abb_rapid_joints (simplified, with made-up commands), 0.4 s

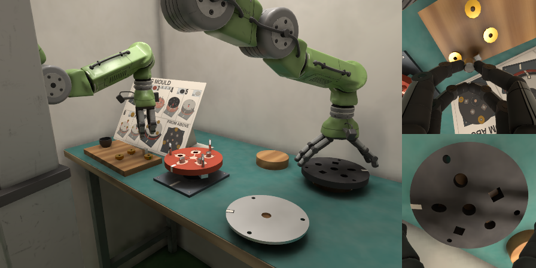R joints 28 30 29 16 153 90 8, 551 -454 57, 0 0 -100, -46 89 0, 126, tips 19 -101 127, 18 102 129, -18 102 129, -18 -101 130. L joints -10 -19 37 88 49 -134 -70, 415 141 113, 1 1 -100, 64 77 2, 11, tips 18 13 146, 18 -14 146, -18 -6 143, -18 6 143. Torso joints 815. Base. Camera -304 -528 406, 81 50 -30, 52 -85 -2
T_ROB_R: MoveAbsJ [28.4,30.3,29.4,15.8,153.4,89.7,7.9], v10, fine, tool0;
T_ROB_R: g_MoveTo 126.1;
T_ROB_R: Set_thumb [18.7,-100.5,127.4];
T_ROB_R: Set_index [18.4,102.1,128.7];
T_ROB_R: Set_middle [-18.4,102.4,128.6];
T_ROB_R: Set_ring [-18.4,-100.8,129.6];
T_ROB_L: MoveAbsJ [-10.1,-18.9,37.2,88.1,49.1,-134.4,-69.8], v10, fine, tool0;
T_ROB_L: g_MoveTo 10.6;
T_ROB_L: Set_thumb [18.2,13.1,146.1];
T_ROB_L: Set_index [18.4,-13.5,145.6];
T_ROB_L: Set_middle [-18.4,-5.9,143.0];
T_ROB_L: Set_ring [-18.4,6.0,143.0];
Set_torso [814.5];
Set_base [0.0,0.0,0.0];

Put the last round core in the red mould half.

T_ROB_R: MoveAbsJ [28.5,30.3,29.3,15.7,153.5,89.7,7.9], v10, fine, tool0;
T_ROB_R: Set_index [18.4,101.8,128.9];
T_ROB_R: Set_middle [-18.4,102.4,128.5];
T_ROB_R: Set_ring [-18.4,-101.9,128.6];
T_ROB_L: MoveAbsJ [-29.8,-16.5,46.4,77.6,51.9,-137.4,-36.3], v400, fine, tool0;
T_ROB_L: g_MoveTo 0.0;
T_ROB_L: Set_thumb [18.2,2.6,141.9];
T_ROB_L: Set_index [18.4,1.5,139.2];
T_ROB_L: Set_middle [-18.4,1.3,139.4];
T_ROB_L: Set_ring [-18.4,-1.2,139.4];
